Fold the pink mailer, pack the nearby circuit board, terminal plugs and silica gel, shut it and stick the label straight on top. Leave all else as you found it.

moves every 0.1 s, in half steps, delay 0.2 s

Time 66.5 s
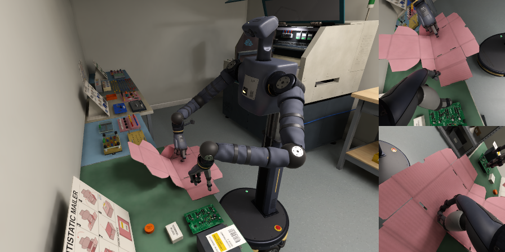C527 R479682510470593523543535416011t523556617i522564625m505599622r490540567l479539561e511630590 L511664420516596478556473422068t520473627i523386621m506394626r490459566l479461561e592620408

Lt500498499i500497498
hold
Lt500499500
Lt500498499i500497498
L494502502
hold
Rm500500501 L496502499t501498499
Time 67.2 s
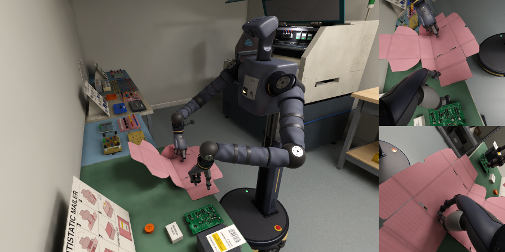C527 R479682510470592523543535417011t523556617i522564625m504599622r490540567l479539561e511630590 L511664420516596478556473422062t521467625i523388621m506394626r490459566l479461561e592620408

Li500497499
hold
Li500497499
Rt498485506i498505500 Li500497499
Rt500488505m500500501 Li500497498
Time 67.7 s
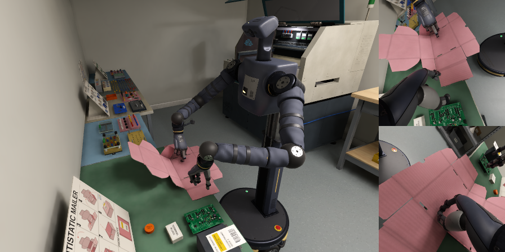C527 R479682510470592523543535417011t523556617i522564625m504599621r490540567l479539561e511630590 L511664420516596478556473422061t521465624i523385620m506394626r490459566l479461561e591620408

Rt500488504i499505501
Rt500491502i500506501 Li501496498
Rt499491501i500505500 Li501494497
Rt499490502i500504500 Li501495497
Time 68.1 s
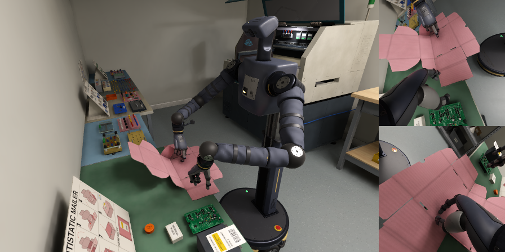C527 R479682510470592523543535417026t523544622i521569625m504599620r490540567l479539561e511630590 L511664420516596478556473422062t521465624i523382618m506394626r490459566l479461561e591620408

Rt499490501m500500501 Li500497498
Rt499489501 Li500497498
Rt499490501 Li500497498
Rt499491501
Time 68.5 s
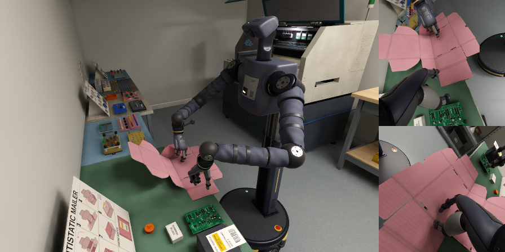C527 R479682510470592524543535417040t522532624i521574625m504599620r490540567l479539561e511630590 L511664420516596478556473422064t521465624i524378616m506394626r490459566l479461561e591620408

Rt499494500 Li500497498
Rm500500501
hold
R494510508 Li500497498
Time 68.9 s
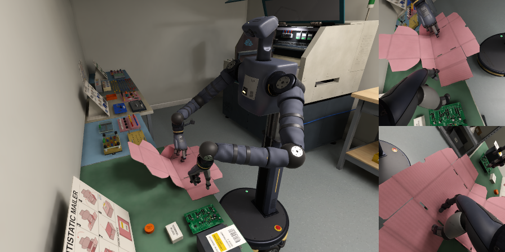C527 R479682510470592524543535417050t520521625i521574625m504600620r490540567l479539561e511630589 L511664420516596478556473422066t521465624i524375615m506394626r490459566l479461561e591620408

R494502506
R493490504 Li500497498
R490476501 Li501497498
R486462496
